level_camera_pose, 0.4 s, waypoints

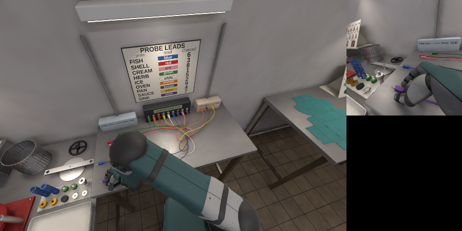R -366 798 240, -69 67 -27, -37 -1 93, 13, tips 17 27 125, 15 66 125, 6 43 74. Base. Head 0 48. Camera 1661, 0 74 67, 100 0 0
R408699310431567473463499593013t500500500i500500500m500500500 B500500500 E500500

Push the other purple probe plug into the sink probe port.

R408700310432568473463500593003t498508500i500493500 E500499
